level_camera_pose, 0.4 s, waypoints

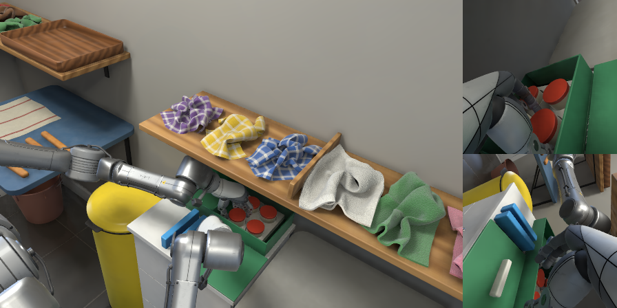R 32 763 620, 41 82 40, -63 -6 77, 59, tips 12 13 134, 25 88 135, 6 88 136, -11 43 71. L 81 845 803, 19 98 8, -98 19 -5, 33, tips 13 -16 134, 17 -82 135, 7 -48 68, -11 -47 61. Base. Camera 1637, 4 60 80, 100 -7 0
R508691405541582540437494577059t500500500i500500500m500500500r500500500 L520711451519598508402519495033t500500500i500500500m500500500r500500500 B500500500

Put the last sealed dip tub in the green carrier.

R508691405541582540437493577060i501499500 L520711451519598508402519495035t500501500i500498500m500501500r500501500
